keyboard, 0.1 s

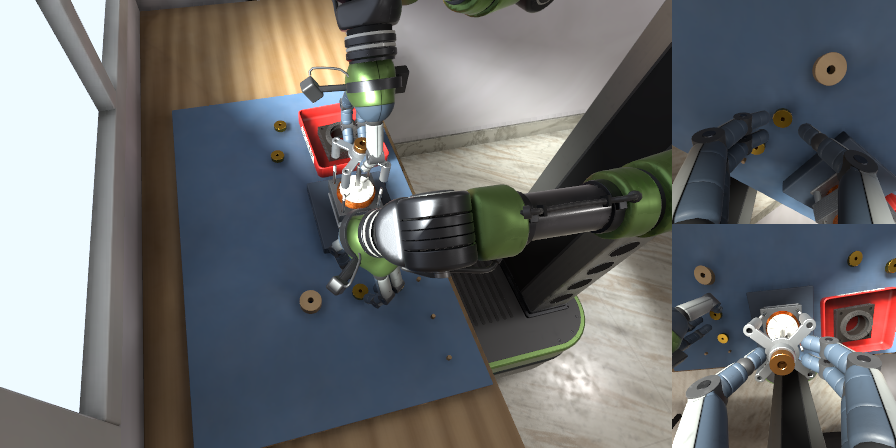R 57 458 422, 0 100 0, -24 0 97, 37, tips 0 -27 145, 12 27 146, -12 26 146. L 65 582 268, 0 100 -1, -75 0 66, 31, tips 0 25 146, 12 -24 147, -12 -24 147. Base. Camera 637, 4 84 54, 100 -4 0

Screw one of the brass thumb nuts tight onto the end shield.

R> f5 x15 L> x1
